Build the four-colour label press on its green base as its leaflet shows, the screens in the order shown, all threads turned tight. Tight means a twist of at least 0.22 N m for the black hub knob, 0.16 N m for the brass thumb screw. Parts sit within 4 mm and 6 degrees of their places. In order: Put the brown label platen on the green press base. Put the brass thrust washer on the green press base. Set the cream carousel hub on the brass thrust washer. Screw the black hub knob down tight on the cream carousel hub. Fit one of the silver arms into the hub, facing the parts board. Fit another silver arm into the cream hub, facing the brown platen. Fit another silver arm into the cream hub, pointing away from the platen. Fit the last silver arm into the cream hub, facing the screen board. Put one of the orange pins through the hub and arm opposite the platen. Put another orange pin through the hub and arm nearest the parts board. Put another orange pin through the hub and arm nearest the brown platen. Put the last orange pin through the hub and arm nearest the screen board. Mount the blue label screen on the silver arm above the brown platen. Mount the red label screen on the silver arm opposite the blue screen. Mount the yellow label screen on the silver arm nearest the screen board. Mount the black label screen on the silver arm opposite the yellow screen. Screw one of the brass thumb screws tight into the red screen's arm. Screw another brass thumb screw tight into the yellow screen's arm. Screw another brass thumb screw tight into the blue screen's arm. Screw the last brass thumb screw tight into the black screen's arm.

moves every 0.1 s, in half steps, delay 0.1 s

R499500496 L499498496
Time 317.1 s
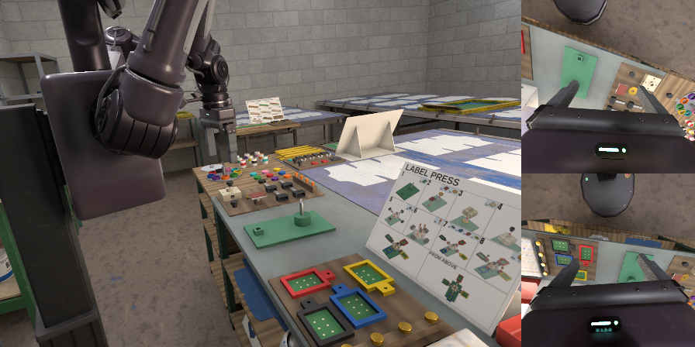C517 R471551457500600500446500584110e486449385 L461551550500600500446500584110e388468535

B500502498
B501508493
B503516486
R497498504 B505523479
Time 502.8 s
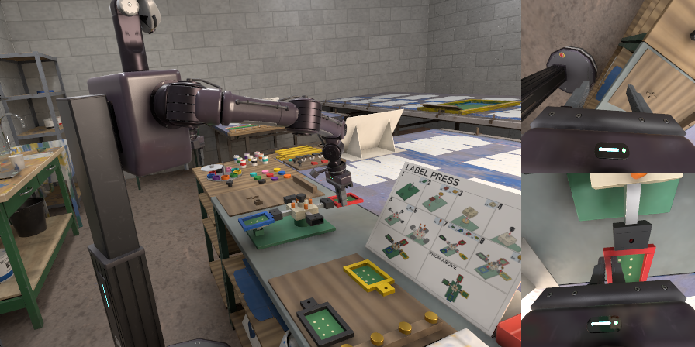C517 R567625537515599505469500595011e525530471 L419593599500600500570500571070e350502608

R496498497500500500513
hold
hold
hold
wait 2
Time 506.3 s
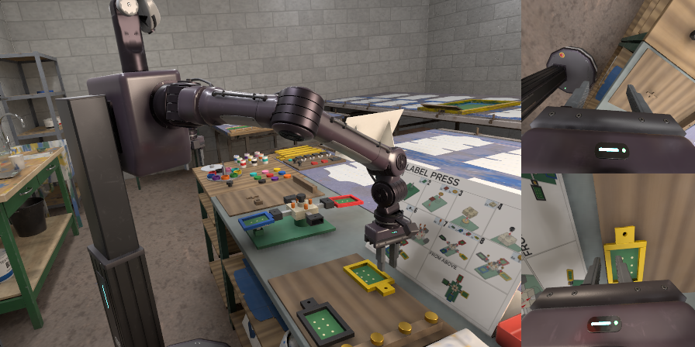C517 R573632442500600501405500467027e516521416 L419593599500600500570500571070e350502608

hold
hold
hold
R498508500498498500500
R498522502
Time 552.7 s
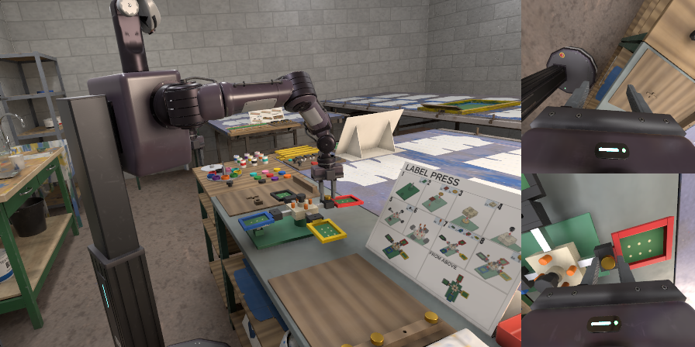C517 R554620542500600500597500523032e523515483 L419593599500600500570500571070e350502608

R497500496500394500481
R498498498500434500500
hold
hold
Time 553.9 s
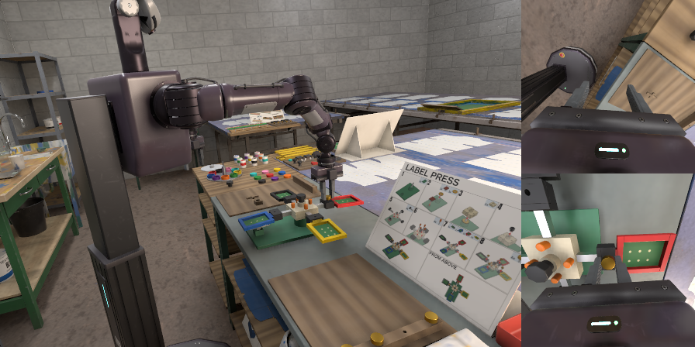C517 R554620542500600500597500525024e524517482 L419593599500600500570500571070e350502608

R499500496500616500500
R498500498500616498500
R498500498500618500500
R498498498500618500500
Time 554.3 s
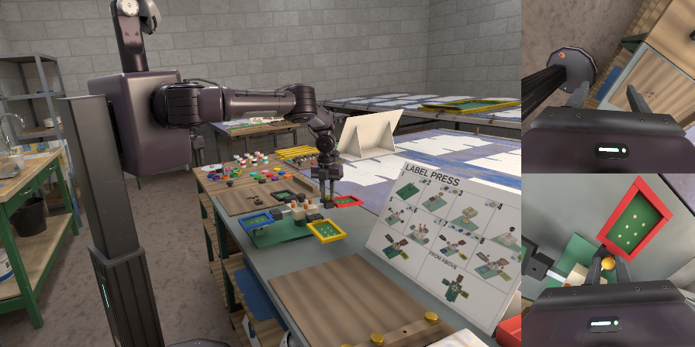C517 R554620542500600500573500431024e524524480 L419593599500600500570500571070e350502608

R498498498500616500500
R498498498502616500500e497510504
R498498498502616500500e499502506
R498498498500616500500e497502510
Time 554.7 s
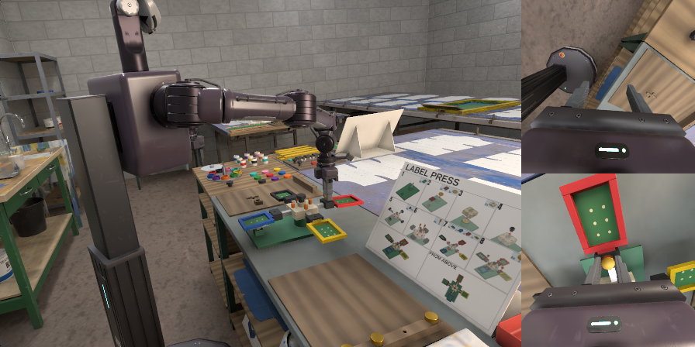C517 R554620542500600500503500400024e524527479 L419593599500600500570500571070e350502608

R498500498500616500500e497502510
R498500498500618500500e496502503
R498500498500616498500e497502506
R498500498500616498500e497502506
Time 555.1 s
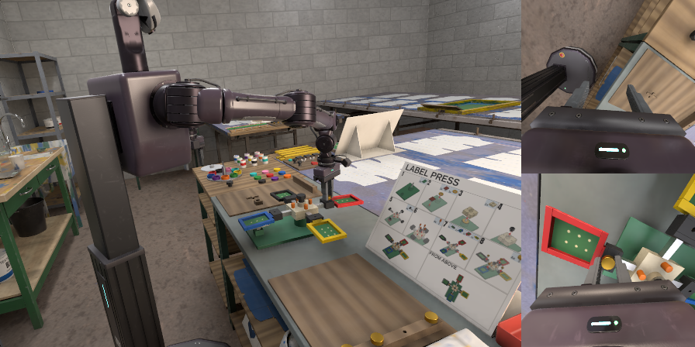C517 R554620542500600500423499436024e524527479 L419593599500600500570500571070e350502608

R498500498502616500500e499504506
R498500498502618500500e499502506
R498500498500618498500
R498498498500616498500e499506508
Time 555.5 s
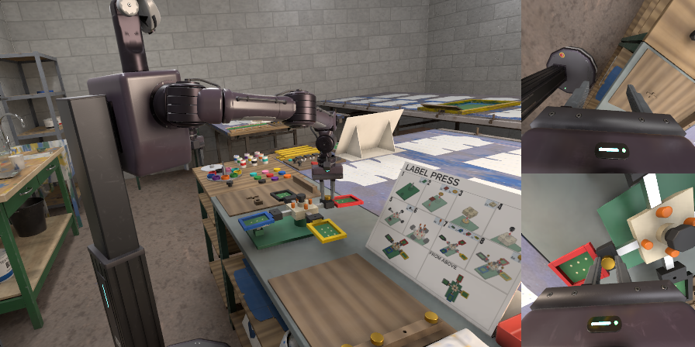C517 R554620542500600500402500520024e524527479 L419593599500600500570500571070e350502608

R498498498500616500500e497494508
R498498498500616500500
R498498498500608500510
R499498496500568500508
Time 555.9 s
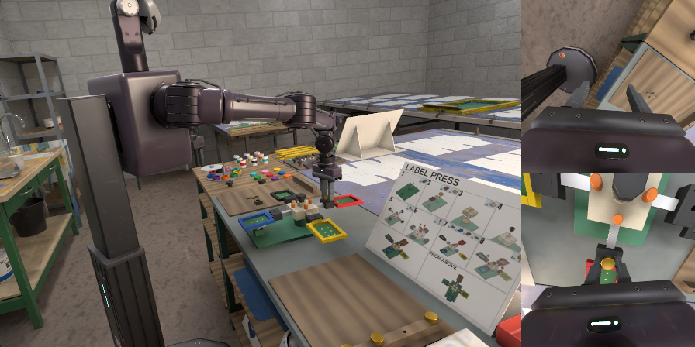C517 R554621542500600500453500588024e524527479 L419593599500600500570500571070e350502608

hold
hold
R498498498500500500500
R498498498
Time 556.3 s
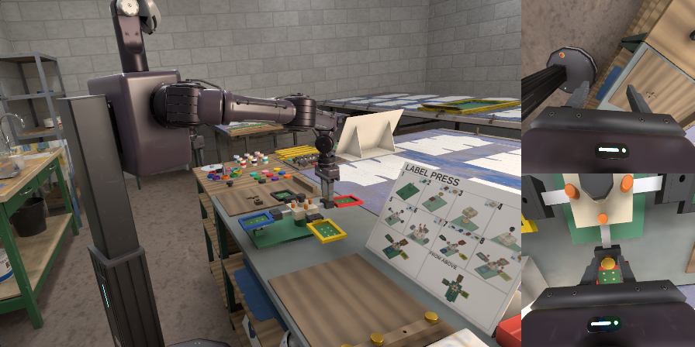C517 R554620542500600500471500596033e524529479 L419593599500600500570500571070e350502608

hold
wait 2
R498498498502452500500e501478510
R498498498502404500500
R499498496500388500500e498470514
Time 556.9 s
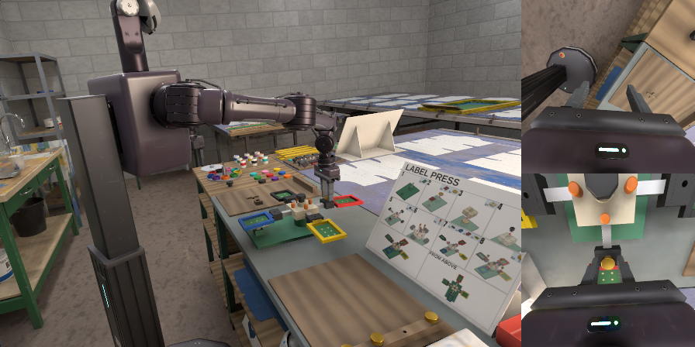C517 R554621542500600500457500590032e524527479 L419593599500600500570500571070e350502608

R499500496500386500500
R500496498500386500500
R498498498500388500500
R498498498500386498500
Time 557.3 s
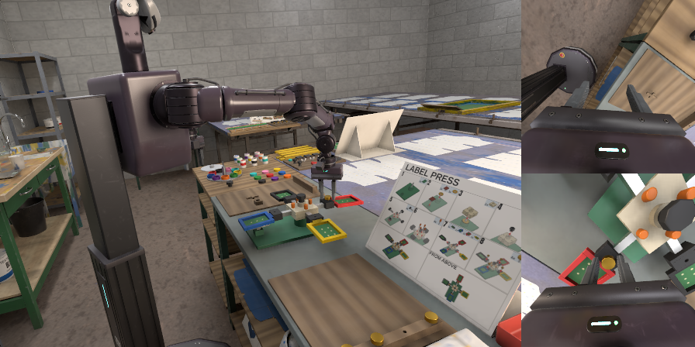C517 R554620542500600500403500526032e524521481 L419593599500600500570500571070e350502608

R496500497500386498500
R498498498500386500500
R498498498500388500500
R498498498500388500500
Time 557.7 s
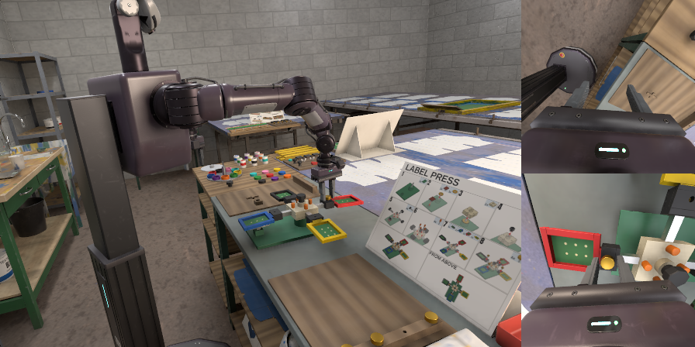C517 R554620542500600500418500442032e524517482 L419593599500600500570500571070e350502608

R498498498500386500500e497500510
R499498496500386500500
R499500494500388500500e499502506
R498498498502388500500e499508504
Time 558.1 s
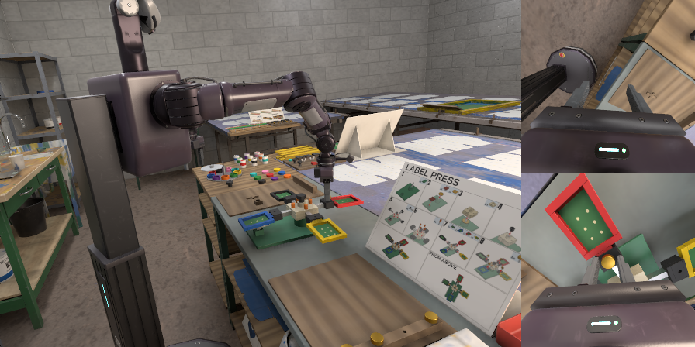C517 R554620542500600500492500400032e523514483 L419593599500600500570500571070e350502608

R500498498500386500500e497510506 Le506498503
R500500498500386500500
R498500498500386500500e499502510
R498494498502388500500e502506502
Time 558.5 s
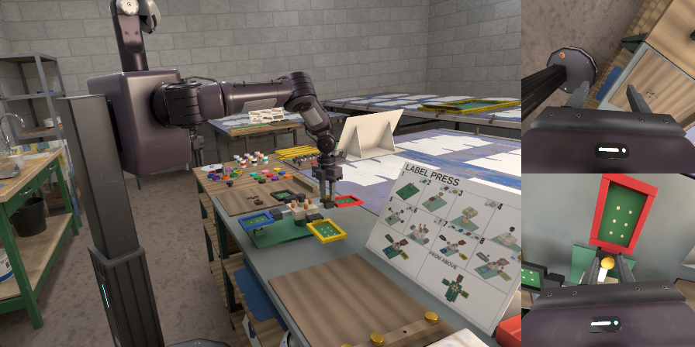C517 R554621542500600500578500438032e523514483 L419593599500600500570500571070e350502608

R499500496500388500500e499510506
R499500496500386500500e497508508
R498498498500386500500
R498498498500386500500e498498512
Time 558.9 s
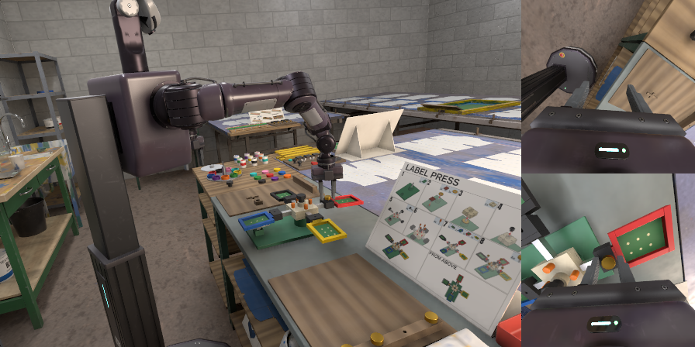C517 R554621542500600500600500509032e524515483 L419593599500600500570500571070e350502608

R498498498500394500481
R499498496500436500500
R498498498500478500500
hold
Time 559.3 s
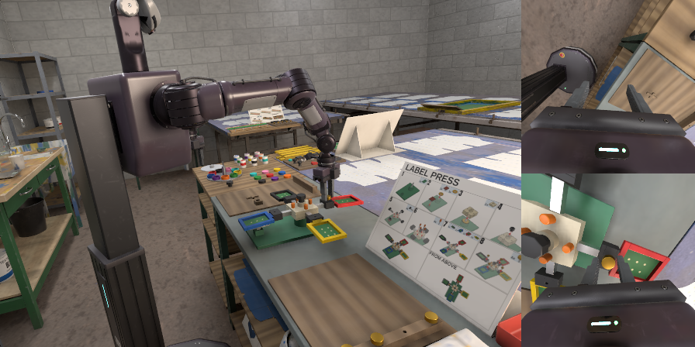C517 R554620542500600500569500572032e523513484 L419593599500600500570500571070e350502608

hold
hold
R499498496502508500500
R499498496502550500500
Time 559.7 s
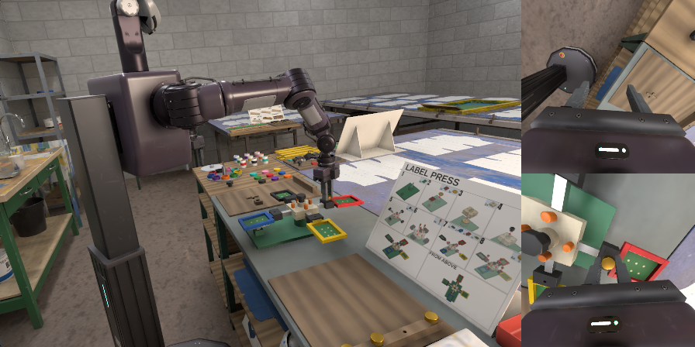C517 R554620542500600500569500573024e523513484 L419593599500600500570500571070e350502608

R498498498500594500500
R498498498500612500500
R498500498500614500500
R498500498500616500500
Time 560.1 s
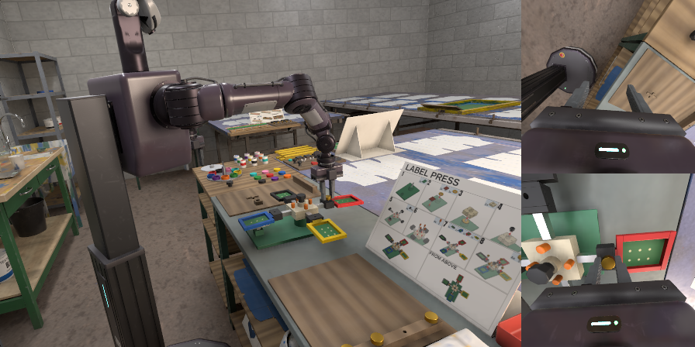C517 R554620542500600500598500522024e524517482 L419593599500600500570500571070e350502608

R498498498500616500500
R498498498502616500500
R498500498502616500500
R499498496500616500500
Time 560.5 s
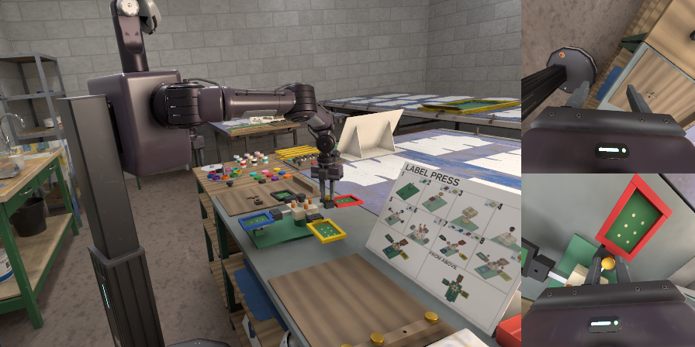C517 R554620542500600500578500438024e524523480 L419593599500600500570500571070e350502608

R499498496500616500500
R498500498500616500500e495510505
R498500498500616500500
R498498498500616500500e497502510
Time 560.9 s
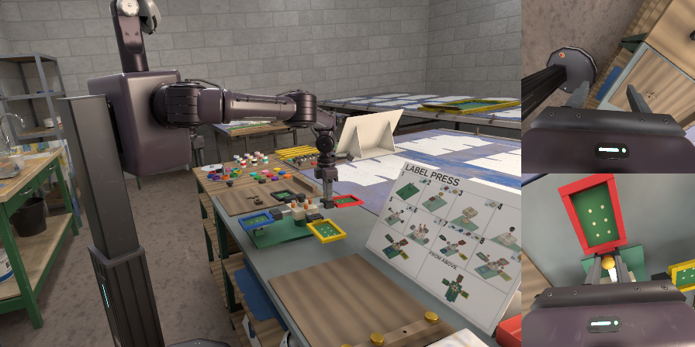C517 R554620542500600500500500400024e524526479 L419593599500600500570500571070e350502608

R498498498500616500500
R498498500500616500500e495502505
R498500498500616500500e497494508
R498500498500616498500
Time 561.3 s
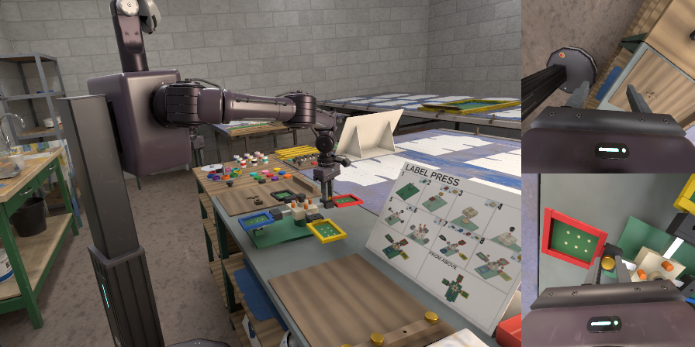C517 R554620542499600500422500437024e524527479 L419593599500600500570500571070e350502608

R498500498500616498500e497504506
R498500498500616500500e497496510
R498498500502608500500
R498498500502568500500
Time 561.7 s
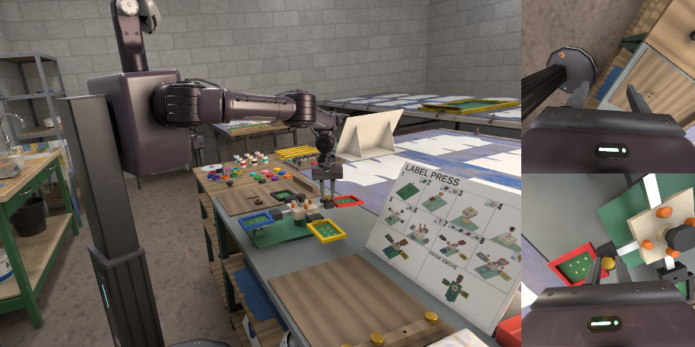C517 R554621542500600499402500520025e524527479 L419593599500600500570500571070e350502608

R496498497500524500500
R494498497500506500500
hold
hold
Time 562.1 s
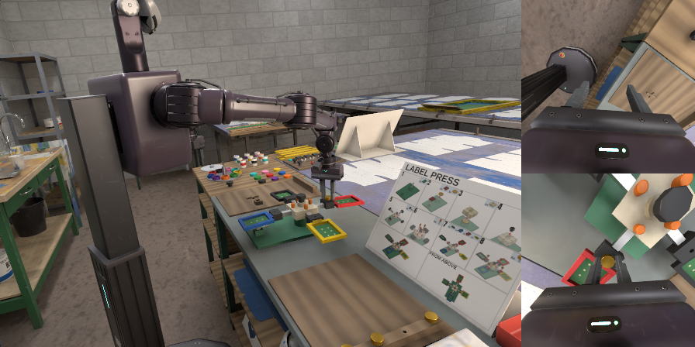C517 R554620542500600500412500548024e524528479 L419593599500600500570500571070e350502608

R494498501
R494498503
R494498503
R494498503500500500510
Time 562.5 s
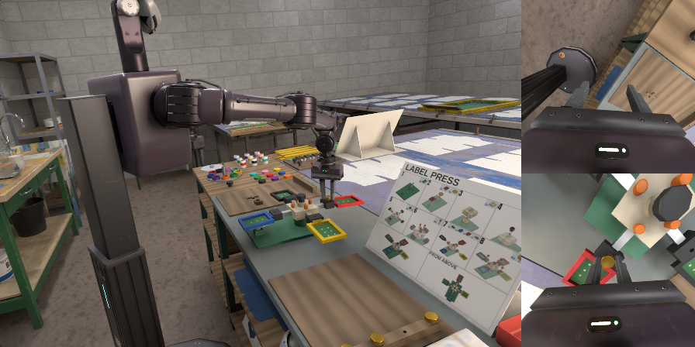C517 R554620542500600500413500548024e524528479 L419593599500600500570500571070e350502608

R494498501500500500508
hold
hold
R498496498e497494508
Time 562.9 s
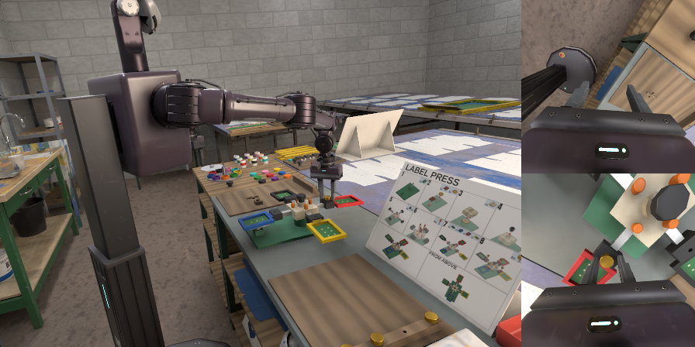C517 R554620543500600500412501548034e523528480 L419593599500600500570500571070e350502608

R499484496e501482506
R499470494e504472503
R502460484500496500500e507462493
R505456466500490500500e511454475
